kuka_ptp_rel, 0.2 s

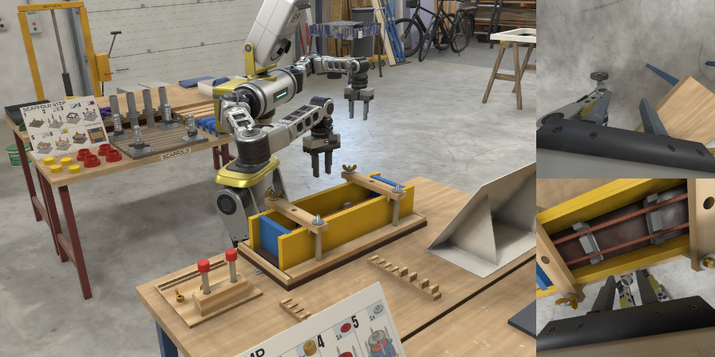R joints 80 53 -75 130 -90 98 109, 330 -174 1012, 0 1 -100, -54 -84 -1, 35. L joints 85 102 -78 130 -84 95 109, 269 399 1031, 0 0 -100, 99 -15 0, 50. Torso joints 451. Base. Camera 857 -1526 1604, -43 81 -39, 89 45 -5

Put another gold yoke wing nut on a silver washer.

R: PTP_REL {A1 -2.81, A2 13.27, A3 1.40, A4 3.96, A5 -0.32, A6 -2.53, A7 -4.88}
